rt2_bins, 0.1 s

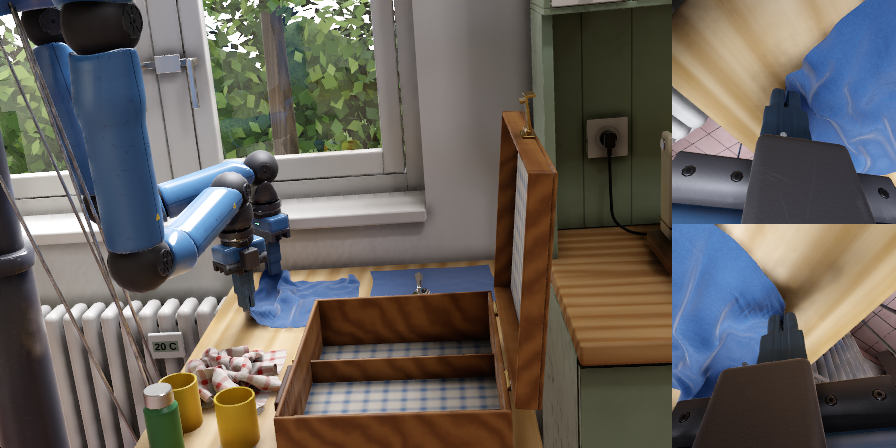R 313 3 52, 2 1 -100, -98 -22 -2, 2. L 436 162 47, 0 0 -100, 20 -98 0, 2. Base. Camera -185 -1514 659, 41 87 -28, 89 -45 -10

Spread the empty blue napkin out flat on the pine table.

0 122 132 122 129 127 128 255 122 131 123 128 129 129 255 128 128 128
